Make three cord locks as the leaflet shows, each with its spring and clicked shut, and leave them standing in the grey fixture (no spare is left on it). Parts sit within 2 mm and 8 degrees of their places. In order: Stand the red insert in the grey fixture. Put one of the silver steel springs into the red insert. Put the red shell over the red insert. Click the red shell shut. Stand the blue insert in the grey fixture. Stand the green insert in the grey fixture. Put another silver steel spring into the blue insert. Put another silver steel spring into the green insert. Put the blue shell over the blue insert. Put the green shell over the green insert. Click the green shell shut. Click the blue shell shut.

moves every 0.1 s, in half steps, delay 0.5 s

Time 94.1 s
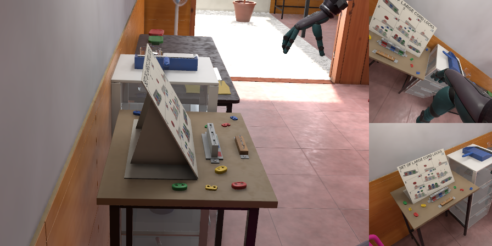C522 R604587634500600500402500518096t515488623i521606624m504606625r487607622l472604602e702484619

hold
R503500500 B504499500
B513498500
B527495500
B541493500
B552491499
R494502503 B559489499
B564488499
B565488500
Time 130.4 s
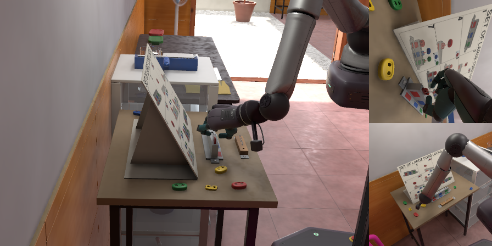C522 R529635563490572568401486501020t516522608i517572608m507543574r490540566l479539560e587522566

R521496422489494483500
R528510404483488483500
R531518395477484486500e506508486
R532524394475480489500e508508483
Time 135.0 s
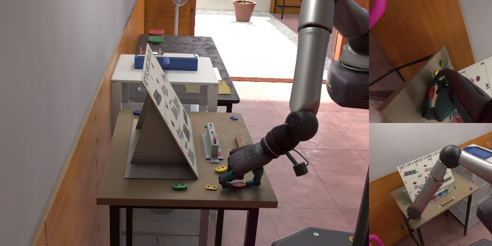C522 R543651516490591539403499477020t517522606i517571607m507543566r491540559l479539553e589531557

R501474501t500502499i500497499m500501501r500502500l500501500
R501476501m500500502r500501501
R501480501m500499503l501500502
Rr500500502
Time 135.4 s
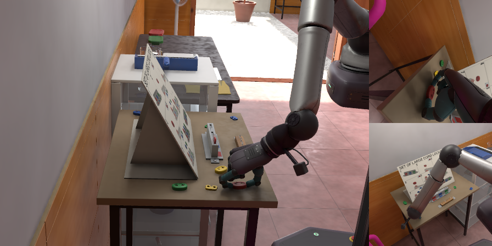C522 R543650516490591539403500477021t517522606i517571608m507544563r490541557l479540552e589531557

hold
hold
hold
R500490506494504503500
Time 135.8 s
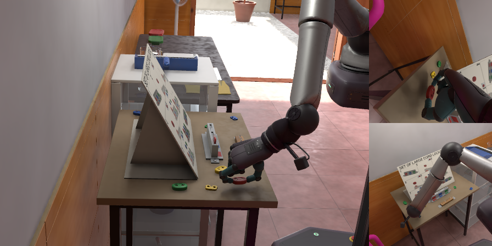C522 R543646516490591539403500476021t517522606i517571608m507544565r490542558l478541552e589528558

R500482511490510507500
R496476518483520511500
R496476524477526514500
R494478528473530518500
R494478531470532521500
R493480533472534523500
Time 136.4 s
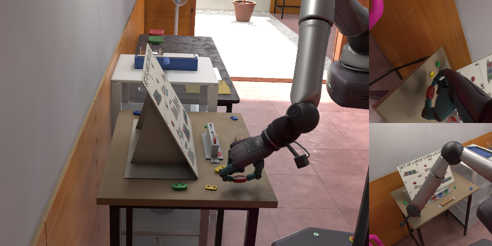C522 R543645516490592538403499477021t517522606i517571608m507544566r490542559l479541554e590527559

R492480534472534523500
R493480535473534524500
R493482535472534526500e520490491
R494482537473534527500
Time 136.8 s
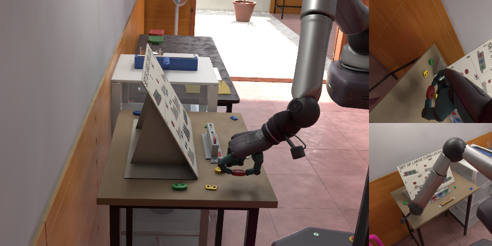C522 R541642520487595528401489492021t517522606i517571608m507544566r490542559l479541554e591523560

R492482537473534527500
R492482540475534528500
R492484540473532527500
R492484542475532528500
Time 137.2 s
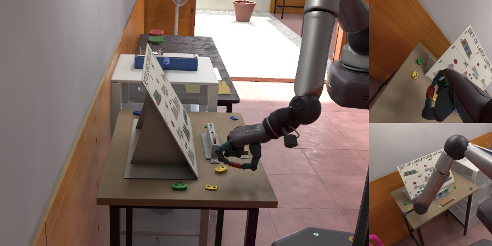C522 R540639524479596516404477514021t517522606i517571608m507544566r490542559l479541554e594520560

R490482544473532530500
R490484544472534528500
R490484544472534528500
R490484544473532527500
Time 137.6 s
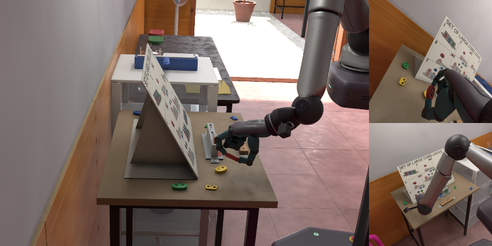C522 R538636530467594507413466536021t517522606i517571608m507544566r490542559l479541554e596520559

R492484545473532527500
R492484545470532527500
R492486545470532527500
R492488545469530526500
